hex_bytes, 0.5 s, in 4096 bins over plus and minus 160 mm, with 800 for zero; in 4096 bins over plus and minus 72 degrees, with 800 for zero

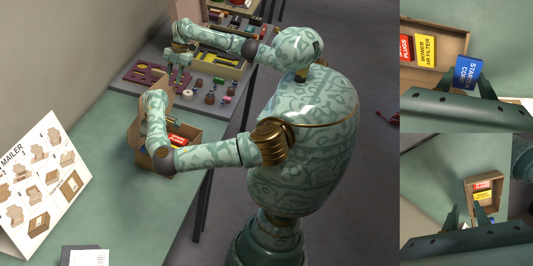R 6 1072 1731, -11 95 -28, 90 -2 -44, 34. L -50 1186 1428, 0 100 -1, -47 -1 -88, 52. Base. Camera 2115, 7 61 79, 99 -11 0

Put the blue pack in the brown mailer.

800800800800800800B137EE546BE58097FF7D28D1800800800
